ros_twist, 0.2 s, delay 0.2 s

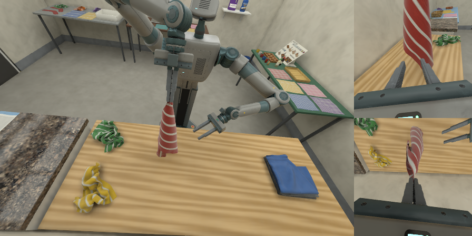R 628 -127 1400, 41 0 -91, 8 100 4, 3. L 560 61 1063, 45 -79 -42, -87 -50 0, 48. Base. Camera 1011 -113 1752, -63 4 -77, -6 99 11

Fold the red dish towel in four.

right_twist: {linear: {x: 0.003, y: -0.002, z: -0.061}, angular: {x: -0.01, y: 0.04, z: -0.01}}
right_gripper: {position: 0.006}
left_twist: {linear: {x: -0.002, y: -0.002, z: -0.018}, angular: {x: 0.00, y: 0.00, z: 0.00}}
left_gripper: {position: 0.048}
cmd_vel: {linear: {x: 0.000, y: 0.000}, angular: {z: 0.00}}
